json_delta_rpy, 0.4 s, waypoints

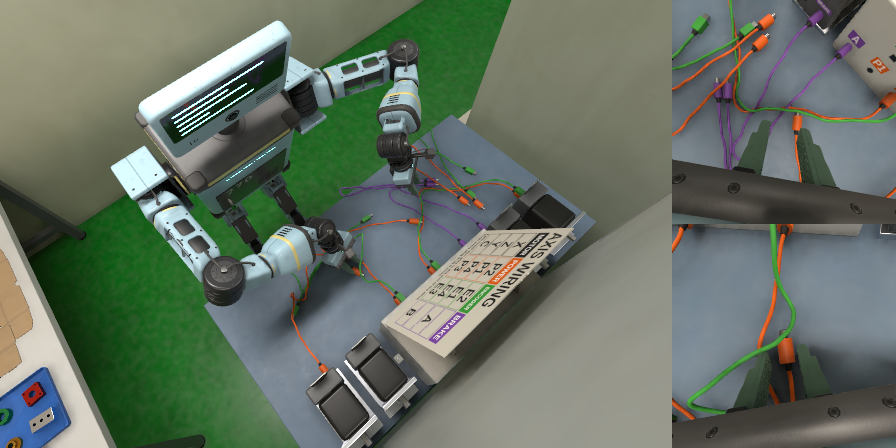R 482 79 53, 47 18 -87, 37 -93 0, 31. L 448 378 172, 34 24 -91, 58 -82 0, 31. Base. Camera 800 -163 1198, -37 23 -90, 64 76 -7

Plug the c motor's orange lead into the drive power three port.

{"right": {"position": {"x": 4.8, "y": 1.0, "z": -26.5}, "rotation": {"roll": 0.0, "pitch": 0.1, "yaw": -3.2}}, "left": {"position": {"x": 0.1, "y": 0.3, "z": -0.5}, "rotation": {"roll": 0.0, "pitch": 0.0, "yaw": -0.5}}, "base": {"forward": 0.1, "left": 0.0, "turn_left": 0.0}}
